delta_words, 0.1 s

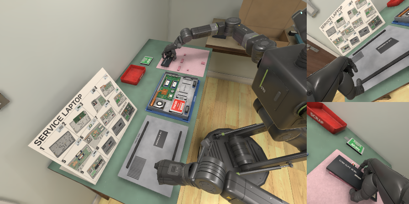R 99 685 1034, -1 100 1, -94 -1 35, 43, tips 16 9 120, 15 89 123, 6 44 69, -10 41 60, -22 39 54. L 35 627 175, -5 100 2, 94 6 -35, 11, tips 17 -28 106, 18 -66 108, 7 -43 74, -10 -40 66, -22 -39 59. Base. Camera 697, -2 76 65, 100 3 0

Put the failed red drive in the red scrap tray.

R up 30 near 4 tipaway 0 open 2t499498501i500499499m500499505r500498504l500500502 L right 0 open 1t500500500i500500500m500500500r500500500l500500500 B500500500
